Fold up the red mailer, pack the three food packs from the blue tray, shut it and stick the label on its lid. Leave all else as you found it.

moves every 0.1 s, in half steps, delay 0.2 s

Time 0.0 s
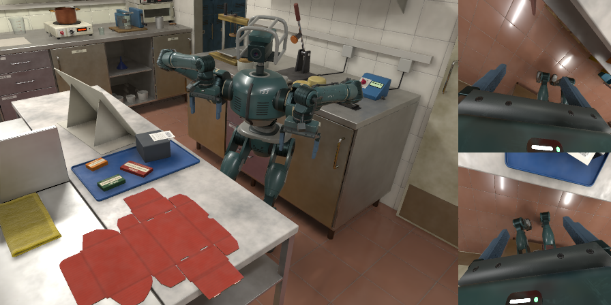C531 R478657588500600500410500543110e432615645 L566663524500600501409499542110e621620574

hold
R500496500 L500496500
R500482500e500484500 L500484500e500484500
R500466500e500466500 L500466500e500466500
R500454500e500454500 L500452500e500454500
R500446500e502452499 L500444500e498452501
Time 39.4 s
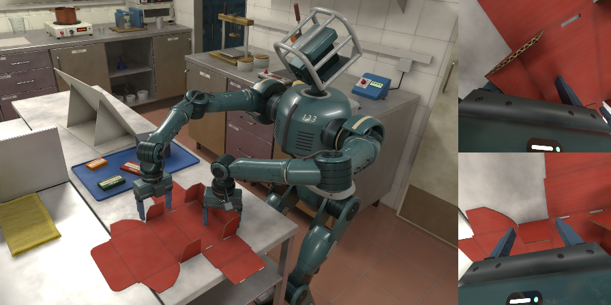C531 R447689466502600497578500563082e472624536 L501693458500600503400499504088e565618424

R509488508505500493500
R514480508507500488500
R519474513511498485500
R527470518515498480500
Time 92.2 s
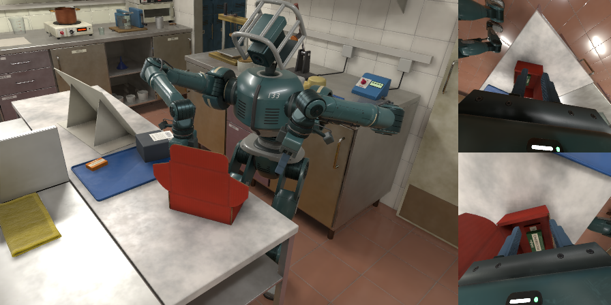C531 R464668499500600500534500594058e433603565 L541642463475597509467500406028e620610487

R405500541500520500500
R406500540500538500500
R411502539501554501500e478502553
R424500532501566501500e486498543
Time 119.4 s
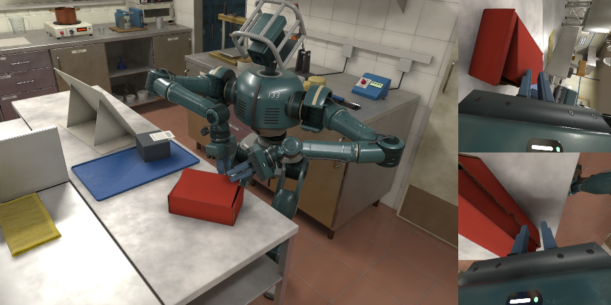C531 R500672500514599490555501583026e438610556 L505665483412542478457410502013e628638488

R488484522489472491500 L500526500e499514501
R491486519492476494500 L500514500e500506500
R492490515493482495500
R495494510496490496500
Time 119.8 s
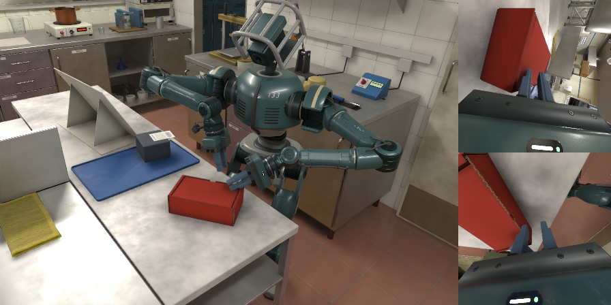C531 R498669505522596486538505593026e431612563 L505672483412541478457410502013e628642488

R497498503
hold
hold
hold
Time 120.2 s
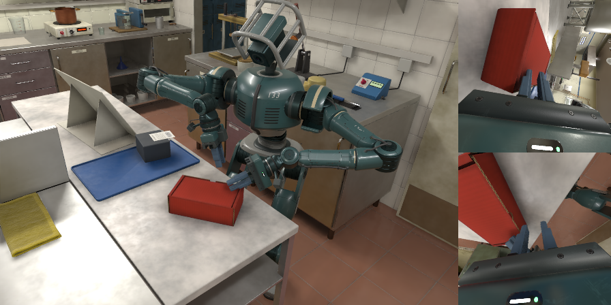C531 R497667508526595484530508595026e428613566 L505673483411541478457410503013e628642488

hold
R477488508500498500488 L503482494500498497527
R454476515501496501500 L502454493500496497500
R431468517501492501500 L477428502497498500500
R415468511500488503500 L453424516492504500500
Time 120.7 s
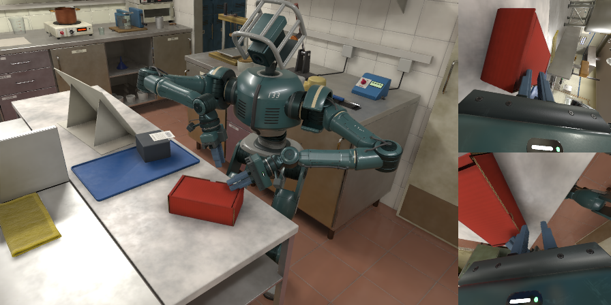C531 R495667508526595485529507595022e427613568 L505672482412542478457410502018e628641488

R402474497498482504500 L451448526473514497500
R401478488498476507500e486500529 L463476534454524494500
R403482481500474508500 L474494537444530492500
R402484479500474508500 L479498536441534492500e478480491
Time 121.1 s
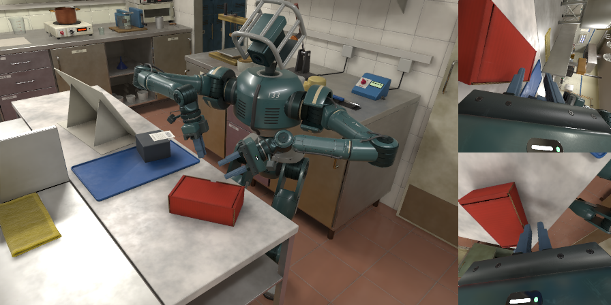C531 R478660510525596487520508598014e421614578 L498658485411541477456411512040e620635484

R400486478500474508500 L480500537439534493500e478478493
R399484476498474510500 L480500537439534493500
R400484478498472510500 L481504539439534493500e475486493
R400482478498472510500 L480502537439534493500e475504493
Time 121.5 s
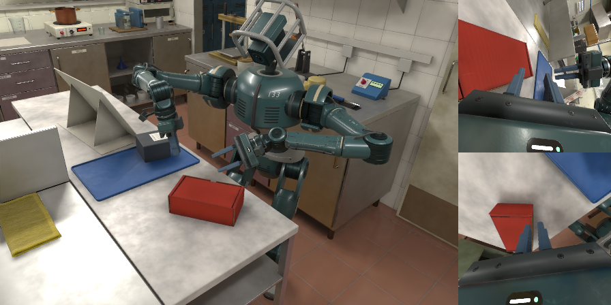C531 R460657507523597491504509600014e420614580 L494657491409537481459425552040e615631482

R400484478498472510500 L480502537439534493500e475508493
R403484478498474510500 L480502535441532492500e472500493
R417486481500478508500 L482502536441532492500e472494493
R437490485500482508500 L480502537439534493500e468488494
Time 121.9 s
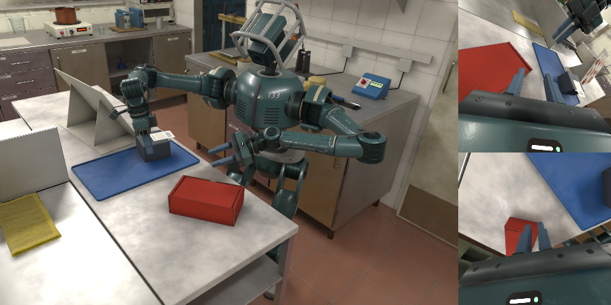C531 R438653502518598494483509598014e421614577 L489658499407535489474459587040e609630480

R465494492 L482502536439534493500e466482496
R489498497 L481502539439534493500e462472497
L481504539441534492500e460462498
L480504540441534492500e455448501
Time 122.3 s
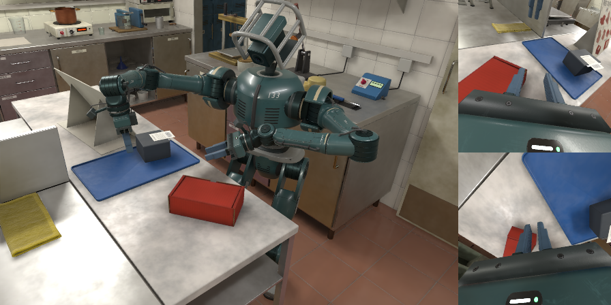C531 R422651498514599496468508594014e424613573 L485658507407537496496502600040e603628479

L475506547439532493500e442438505
L469506555439532493500e426438511
L462506571441532492500
L457506583445530494500
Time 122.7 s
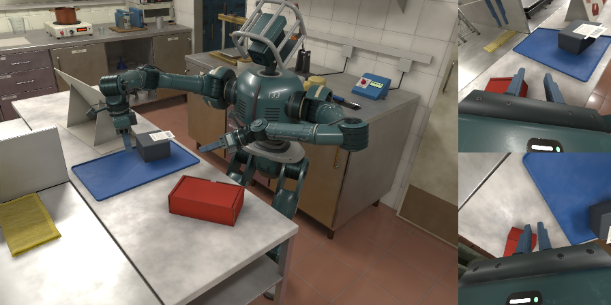C531 R422651498513599496468508594014e424613573 L480659517409542502524549584040e593618479

L452508590456524494500
L448506594466520496500
L448506594473516497500
L448508597476514498500
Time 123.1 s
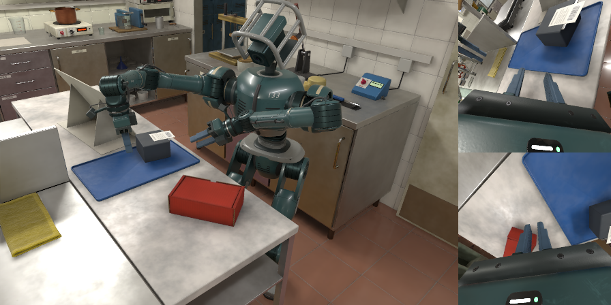C531 R422651498513599496468508594014e424613573 L471660534412548504543575551040e570606485

L450520593482510498500
L451532586487508498500
L461540566493504498500
L470540547
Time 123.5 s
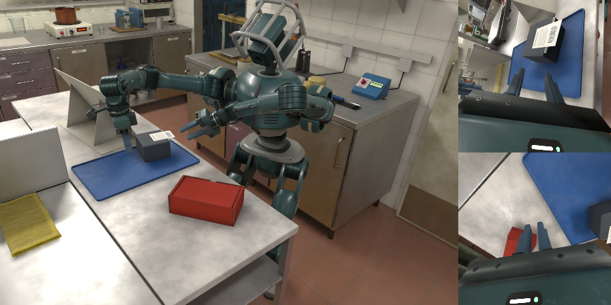C531 R422651498513599496468508594014e424613573 L459662553414550504549581532040e547601499

L486526524
hold
hold
hold
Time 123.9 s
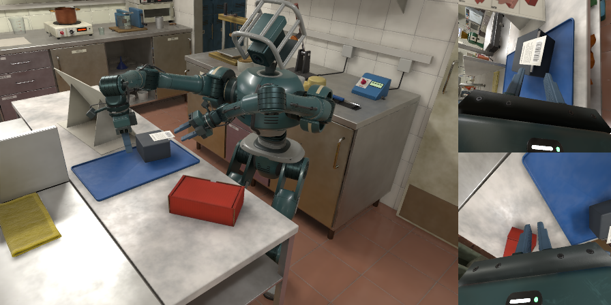C531 R422651498513599496468508594014e424613573 L453670564414551504550582528040e535606507

L487508512
L474514524
L468512533500502500500
L468504530
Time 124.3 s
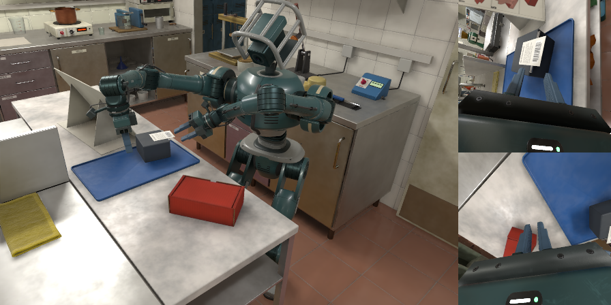C531 R422651498513599496468508594014e424613573 L452670565414551504550582529040e534606508

L466500526
L468500519e482522513
L473498512e489538497
R499500499 L481500506e492544491
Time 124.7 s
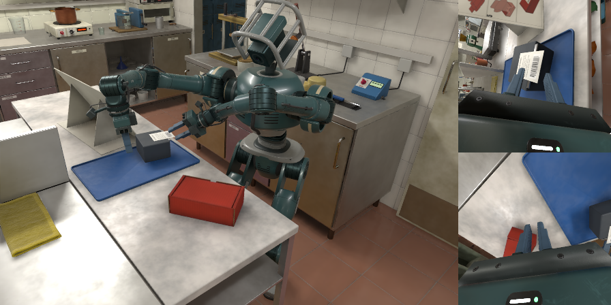C531 R422651498513599496468508594014e424613573 L445672571414551504550582528040e529608514

L489500502e496530493
hold
hold
hold
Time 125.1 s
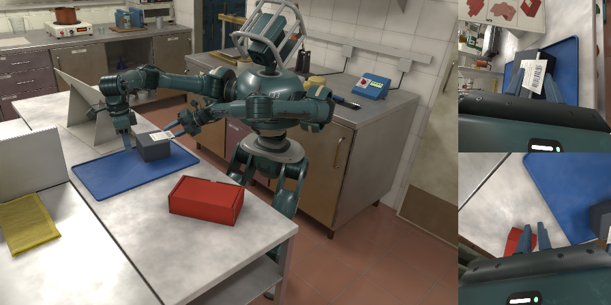C531 R421651498513599496468508594014e424613572 L440672573414551504550582528040e527616513

L500500500500500500460
hold
hold
hold
hold
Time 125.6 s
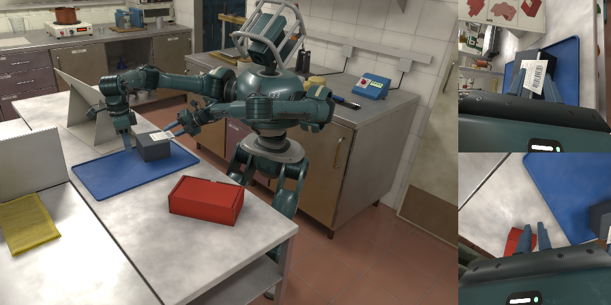C531 R421651498513599496468508594014e424613572 L440672573414551504550582528031e527616513

hold
hold
hold
hold
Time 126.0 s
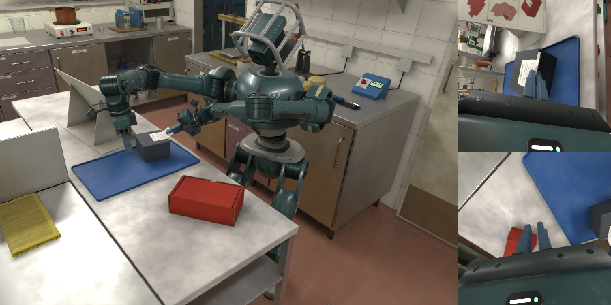C531 R421651498513599496468508594014e424613572 L440672573414551504550582528000e527616513

hold
L500502500500500500500
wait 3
L499494501
L496484498
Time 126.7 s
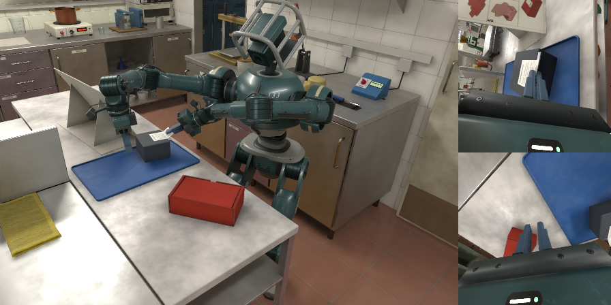C531 R421651498513599496468508594014e424613572 L440672573414551504550582528000e527616513

L492462494
L488438487
L497430470499492501500
L515436443496478504500
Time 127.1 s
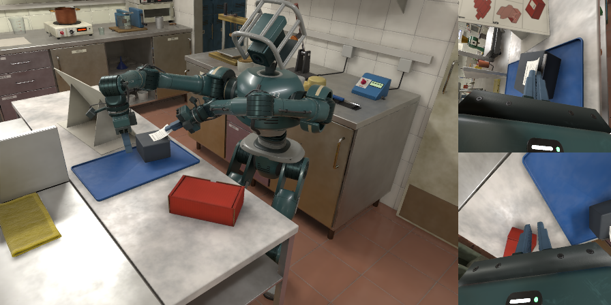C531 R421651498513599496468508594014e424613572 L439666572414551504550582528000e528613513

R513504496 L534458419493466507500
R533510491501502499500 L549484406491456508500
R556516484503502494500 L556500402488454508500e519492482
R573522476503504494500 L558504400488454508500
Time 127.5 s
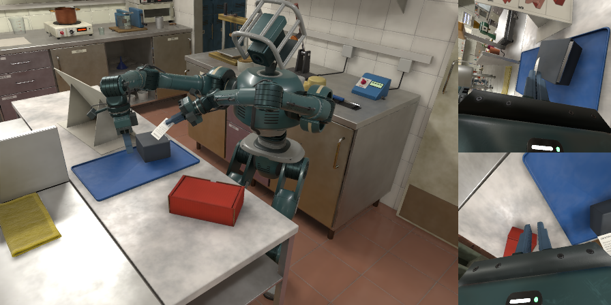C531 R423651498513599496468508595014e424613572 L444655558413548487542585533000e533604510

R586526472503504494500 L558504400490456509500
R587526474505504493500 L559504402491460508500
R586524472505504493500 L561506403491466505500
R587524474505504493500 L559506405493470504500
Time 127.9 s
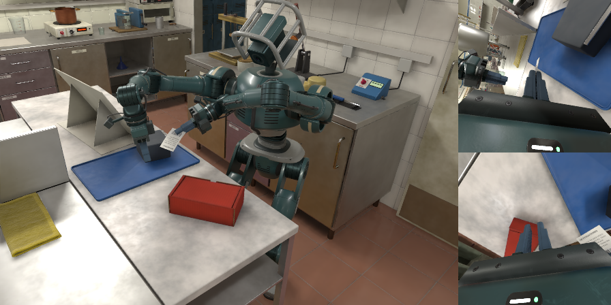C531 R439656493517599498471507595014e426615568 L456656538420540456525589537000e538602507

R579522476504504496500 L558504406496476504500e545500461
R566520480503504497500 L559504408496482504500
R544514486502502496500 L559506408496486501500
R520506495500500497500 L559506410497490500500
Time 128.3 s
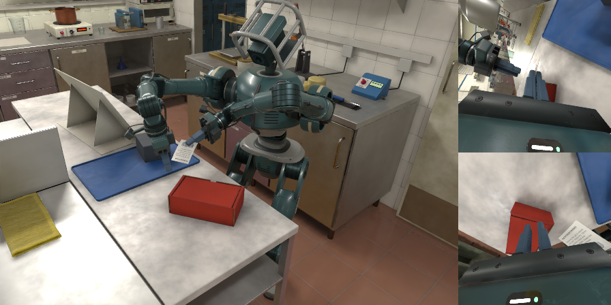C531 R455660488520598501474505596014e431617560 L467656520428536440515592537000e546600500

L556506410499492501500
L555508409499492501500
L542516418
L518526437
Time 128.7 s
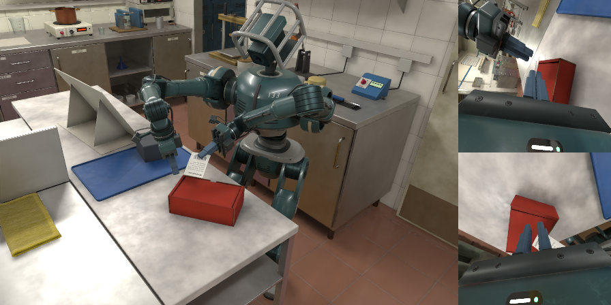C531 R461662486522598501475504597014e433618558 L482658498433534434510593536000e561599491

L503528459500498500500
L499516482
hold
hold
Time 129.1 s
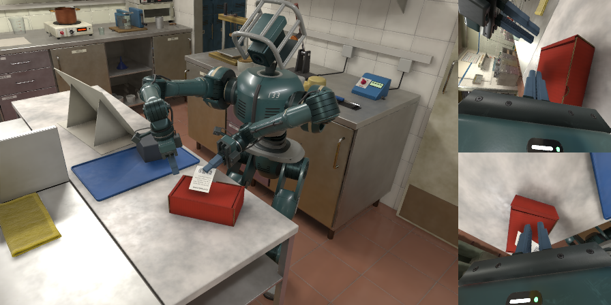C531 R461662486522598501475504597014e433618558 L485663487434533432510593537000e571602487

hold
R519504488e513492488 L499506499e499510496
R541506476 L499514499
R562510464 L500520497
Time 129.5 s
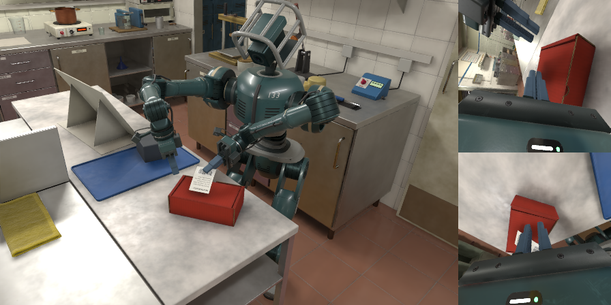C531 R460662486522598501475504597014e433618558 L486663487435533432509593537000e571602486

R571514459 L500524497500498500500
R567522463 L499526499
R553532472 L499526499
R532542487 L500522497
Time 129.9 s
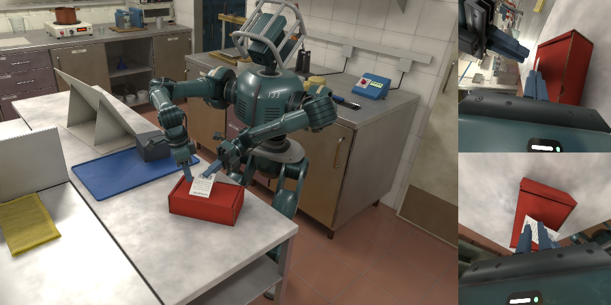C531 R474665478522598501474504597014e441617550 L485667486435533432509593537000e569605485

R510544499 L500518497
R500538503 L499510499e493498504
R499530501 L497506497e491494505
R500522500 Le496492504
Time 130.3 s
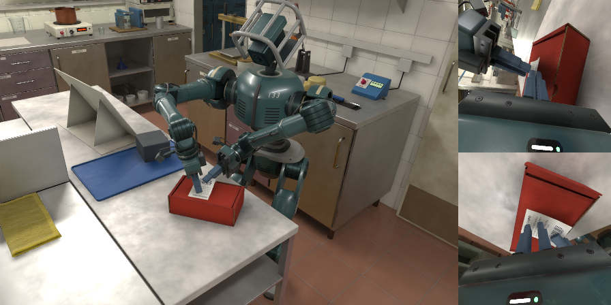C531 R479673476522598501475504597014e445621546 L485672486435533432509593537000e567609485

R500524500
R500524500
hold
hold
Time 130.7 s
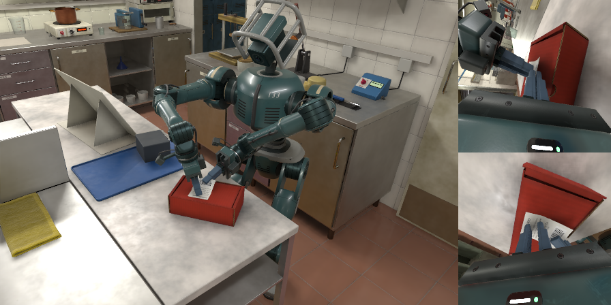C531 R479675476522598501475505597014e445623547 L485672486435534432510593537000e566607486

L499502499500500500500
hold
hold
hold
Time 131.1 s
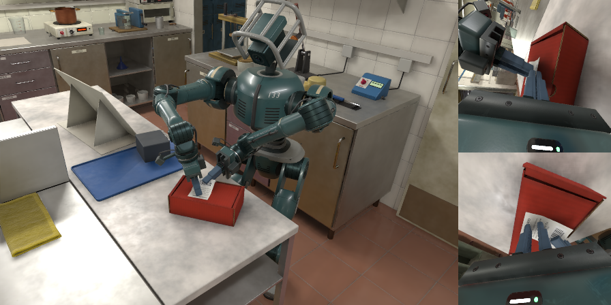C531 R479675476522598501475505597014e445623546 L485672486435534432510592537000e566607486

L499502499500500500500
hold
hold
hold
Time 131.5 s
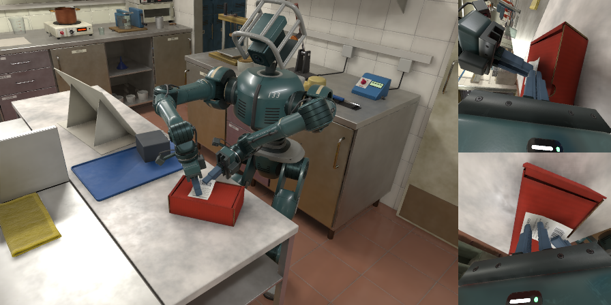C531 R479675476522598501475505597014e445623546 L485673486435534432510592537000e566608486

hold
L499500499500500500510
L499500499500500500509
hold
hold
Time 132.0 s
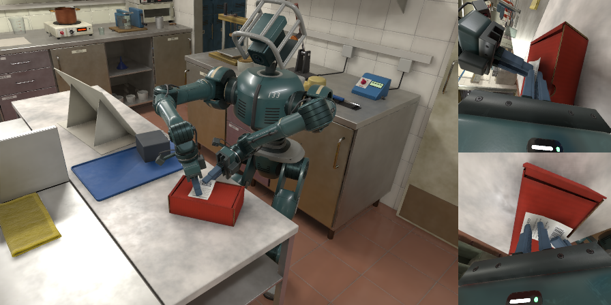C531 R479675476522598501475505597014e445623546 L485672485435534432510593537008e566608486

L501500507500500500500
L505496520
L514488533500496500500
L525482542501490499500
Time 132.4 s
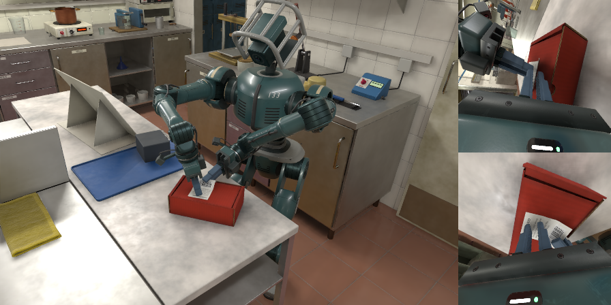C531 R479675476522598501475505597014e445623547 L485672487435534432510593537009e566607486

R501508504 L544472539504480499500
R502482509 L566456524510464496500
R507468529 L580444516512454495500e499446525
R515472557 L587440515512450492500e500412547
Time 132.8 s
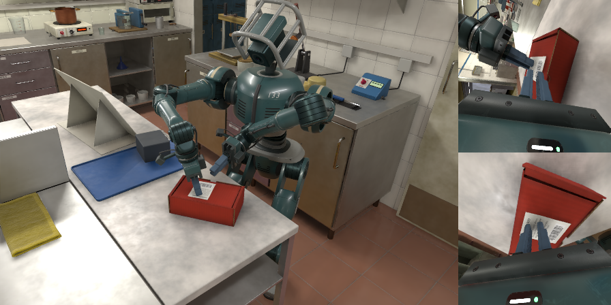C531 R479675476521598501475505597013e445623547 L491668494441535427507592538009e563605488

R513498561 L580444513510454493500e505404558
R508522536 L566456510509460495500e512416557
R504532513 L546472506507472496500e510442543
R501530504 L521488502e505472520
